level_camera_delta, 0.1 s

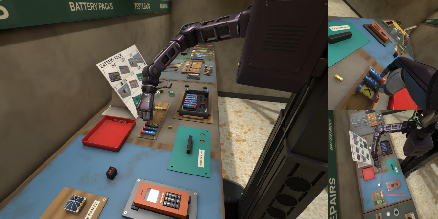R -67 406 543, 0 100 0, -25 0 -97, 10, tips 13 23 104, 13 55 105, 5 37 62, -8 34 55, -18 33 50. Base. Camera 1266, -1 54 84, 100 1 0

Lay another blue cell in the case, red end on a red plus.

R498516498500500501501t500500500i500500500m500500500r500500500l500500500 B500500500
